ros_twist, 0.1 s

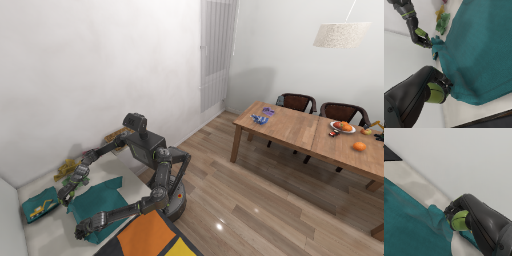R 590 -142 867, 26 -4 -97, 97 -5 26, 0, tips 17 56 117, 22 60 127, 4 51 123, -12 50 122, -28 52 109. L 619 122 838, 52 -7 -85, 5 100 -4, 0, tips 14 -51 120, 23 -60 127, 4 -50 123, -13 -48 122, -28 -50 110. Base. Camera 537 813 1774, -67 -46 -58, -55 84 -4

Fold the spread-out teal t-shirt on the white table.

right_twist: {linear: {x: -0.103, y: 0.014, z: -0.009}, angular: {x: 0.00, y: -0.17, z: -0.18}}
right_gripper: {position: 0.000}
right_thumb: {thumb_x: 0.000, thumb_y: 0.000, thumb_z: 0.000}
right_index: {index_x: 0.000, index_y: 0.000, index_z: 0.000}
right_middle: {middle_x: 0.000, middle_y: 0.000, middle_z: 0.000}
right_ring: {ring_x: 0.000, ring_y: 0.000, ring_z: 0.000}
right_little: {little_x: 0.000, little_y: 0.000, little_z: 0.000}
left_twist: {linear: {x: -0.067, y: 0.014, z: -0.015}, angular: {x: -0.01, y: -0.17, z: -0.07}}
left_gripper: {position: 0.000}
left_thumb: {thumb_x: 0.000, thumb_y: 0.000, thumb_z: 0.000}
left_index: {index_x: 0.000, index_y: 0.000, index_z: 0.000}
left_middle: {middle_x: 0.000, middle_y: 0.000, middle_z: 0.000}
left_ring: {ring_x: 0.000, ring_y: 0.000, ring_z: 0.000}
left_little: {little_x: 0.000, little_y: 0.000, little_z: 0.000}
cmd_vel: {linear: {x: 0.000, y: 0.000}, angular: {z: 0.00}}
